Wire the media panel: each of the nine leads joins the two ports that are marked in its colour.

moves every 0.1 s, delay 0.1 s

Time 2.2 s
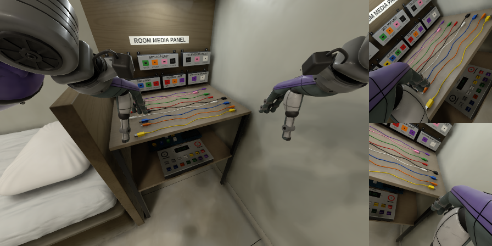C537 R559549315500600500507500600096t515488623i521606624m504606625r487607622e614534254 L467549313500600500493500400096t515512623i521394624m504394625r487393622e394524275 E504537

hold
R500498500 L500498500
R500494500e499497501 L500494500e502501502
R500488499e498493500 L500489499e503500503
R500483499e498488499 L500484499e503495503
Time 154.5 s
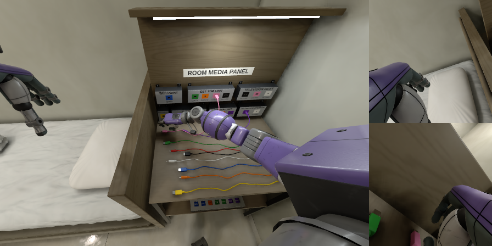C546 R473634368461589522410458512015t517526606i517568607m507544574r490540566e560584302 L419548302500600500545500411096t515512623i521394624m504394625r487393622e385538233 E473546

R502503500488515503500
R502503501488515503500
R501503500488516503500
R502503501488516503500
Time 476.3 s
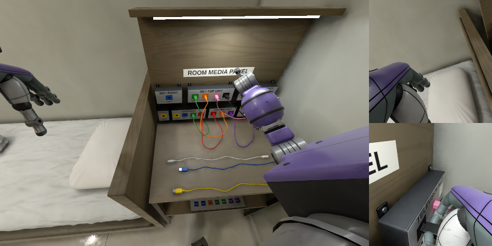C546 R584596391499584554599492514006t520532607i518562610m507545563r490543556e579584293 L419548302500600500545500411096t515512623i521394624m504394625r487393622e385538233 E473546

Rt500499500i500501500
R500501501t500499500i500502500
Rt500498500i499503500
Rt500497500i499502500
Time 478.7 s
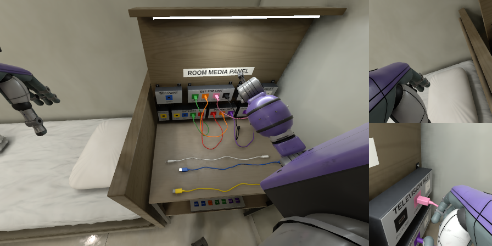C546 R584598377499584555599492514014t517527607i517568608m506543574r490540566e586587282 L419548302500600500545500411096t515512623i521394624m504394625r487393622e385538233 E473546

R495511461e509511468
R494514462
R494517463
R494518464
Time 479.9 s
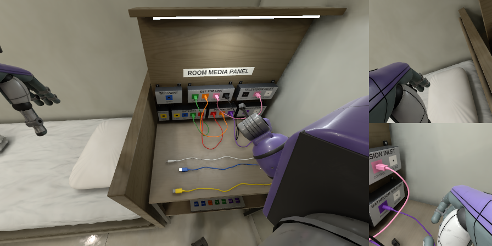C546 R579610347499584554599492514014t517527607i517568608m506543574r490540566e589595255 L419548302500600500545500411096t515512623i521394624m504394625r487393622e385538233 E473546

R499503502500504500500
R497507504499507501500
R495510507498511502500
R494513508498514503500
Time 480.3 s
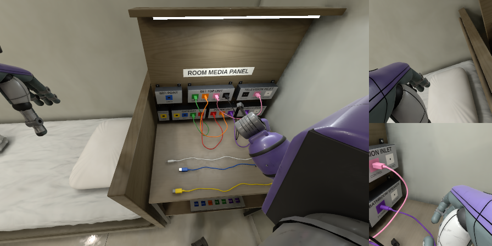C546 R578612348502584554599493507014t517527607i517568608m506543574r490540566e587596257 L419548302500600500545500411096t515512623i521394624m504394625r487393622e385538233 E473546

R493514509498517503500
R492515510498517503500
R492514510498517502500
R493514509498516502500
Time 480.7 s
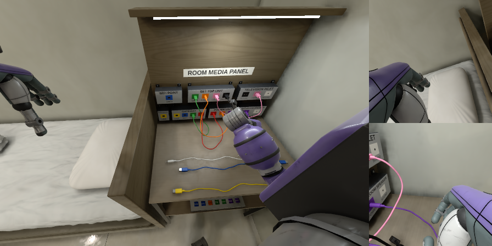C546 R575618352510586550599497485014t517527607i517568608m506543574r490540566e576600266 L419548302500600500545500411096t515512623i521394624m504394625r487393622e385538233 E473546

R493512509498515502500e467506519
R494510508498513502500e465506515
R495508506499510502500e470504511
R497506504499508501500e479502508
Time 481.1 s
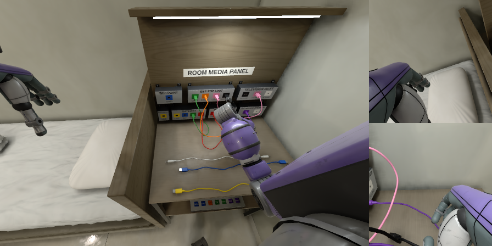C546 R573623355518588544593499463014t517527607i517568608m506543574r490540566e561603275 L419548302500600500545500411096t515512623i521394624m504394625r487393622e385538233 E473546

R498504502
hold
hold
hold
R500502502501500504500t500503500i500497500
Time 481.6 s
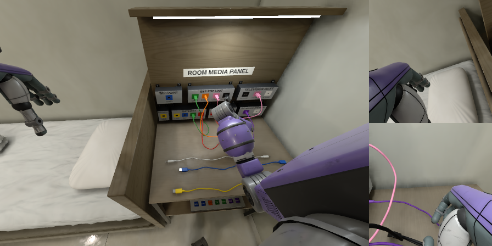C546 R572623356519588543592499460014t517527607i517568608m506543574r490540566e558603276 L419548302500600500545500411096t515512623i521394624m504394625r487393622e385538233 E473546

R500505503502500508500t500503499i501497499e492502497
R500507505503499512500t501511495i502489495m500500498r500500498e486504496
R499509506503498514500t500501499i500499499m500500501r500499500e488503497
R499510507503499514500t500506498i501493498m500500499r500500499
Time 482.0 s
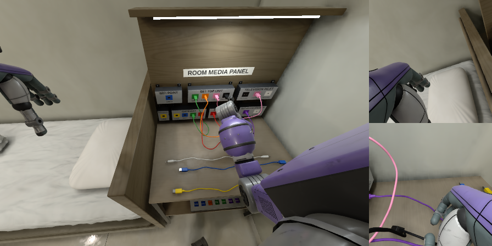C546 R572626358508589545591512461004t518533604i518561606m506543573r490540565e555604275 L419548302500600500545500411096t515512623i521394624m504394625r487393622e385538233 E473546

R500509506502499512500t499496503i499503503m500500502r500500501
R501512504501499507500t500501500i500497500m500501500r500501500
R501513503t500496502i499504502m500500501r500500501
R500510501
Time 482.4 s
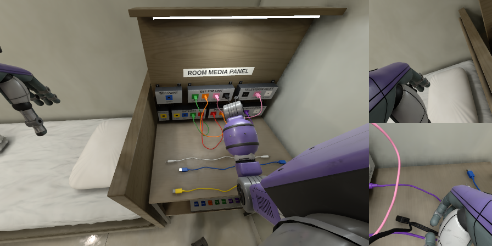C546 R571631360495588547589525463005t518533605i518561607m506543573r490540566e553604274 L419548302500600500545500411096t515512623i521394624m504394625r487393622e385538233 E473546

Rm500500501
Ri500501500
hold
Rt500503500i500497500
Rt500505500i501495500
hold
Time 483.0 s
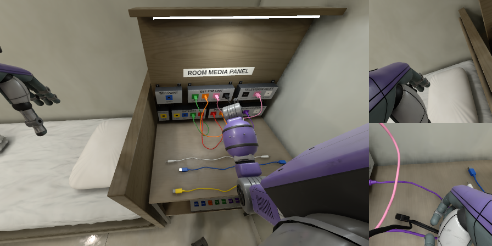C546 R571632360495588548589525463007t518532607i518563608m506543574r490540566e553604274 L419548302500600500545500411096t515512623i521394624m504394625r487393622e385538233 E473546

Ri501495500
Ri500495500
Rt500501500i500495500
Rt500502500i500495500
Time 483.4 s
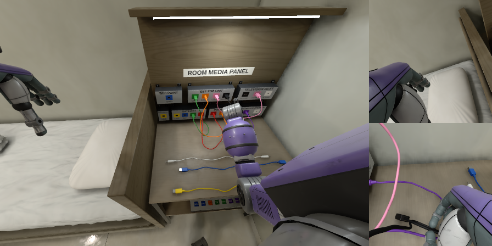C546 R571632360495588548589525463000t518536607i519556608m506543574r490540566e553604274 L419548302500600500545500411096t515512623i521394624m504394625r487393622e385538233 E473546

Rt500503500i501495500
Rt500503500i501495499
Rt500504499i501495498
Rt500504499i501495498
